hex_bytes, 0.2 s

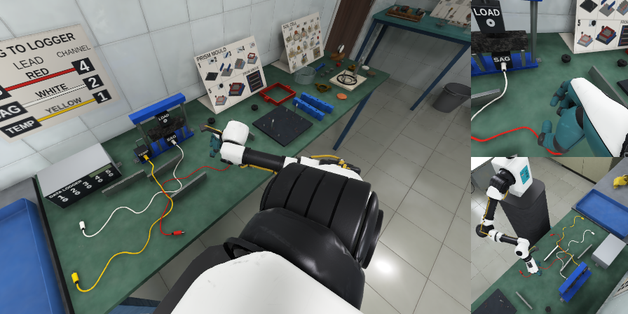R -103 616 527, -43 90 -11, -8 8 99, 16, tips 17 25 106, 17 69 108, 6 44 74, -10 40 66, -21 39 59. Base. Head -55 51. Camera 703, 0 78 62, 100 0 0

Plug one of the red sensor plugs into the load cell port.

7C480C7F58B37A4657D4C800800800800800800800800800800800800800800800800800800800800
